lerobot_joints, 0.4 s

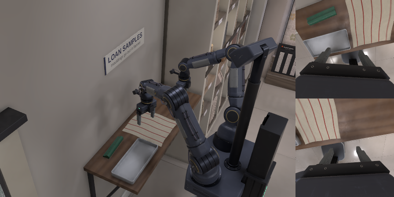R joints 3 18 0 102 -23 62 8, 435 -274 201, 0 0 -100, 1 -100 0, 74. L joints -28 35 -5 87 -19 67 18, 484 64 217, 2 2 -100, -24 -97 -2, 91. Torso joints 521. Base. Camera -262 1201 1373, 44 -67 -60, -83 -56 2
{"right_j1.pos": 2.7, "right_j2.pos": 17.7, "right_j3.pos": 0.3, "right_j4.pos": 101.8, "right_j5.pos": -22.9, "right_j6.pos": 61.8, "right_j7.pos": 8.2, "right_grip.pos": 67, "left_j1.pos": -27.5, "left_j2.pos": 35.3, "left_j3.pos": -4.5, "left_j4.pos": 86.8, "left_j5.pos": -18.7, "left_j6.pos": 66.9, "left_j7.pos": 18.5, "left_grip.pos": 83, "t1.pos": 521.2, "forward.pos": 0.0, "left.pos": 0.0, "turn_left.pos": 0.0}

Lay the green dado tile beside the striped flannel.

{"right_j1.pos": 4.2, "right_j2.pos": 20.8, "right_j3.pos": -0.6, "right_j4.pos": 104.7, "right_j5.pos": -24.1, "right_j6.pos": 55.5, "right_j7.pos": 7.5, "right_grip.pos": 27, "left_j1.pos": -17.8, "left_j2.pos": 38.9, "left_j3.pos": -0.8, "left_j4.pos": 82.8, "left_j5.pos": -24.5, "left_j6.pos": 63.4, "left_j7.pos": -10.4, "left_grip.pos": 59, "t1.pos": 521.2, "forward.pos": 0.0, "left.pos": 0.0, "turn_left.pos": 0.0}
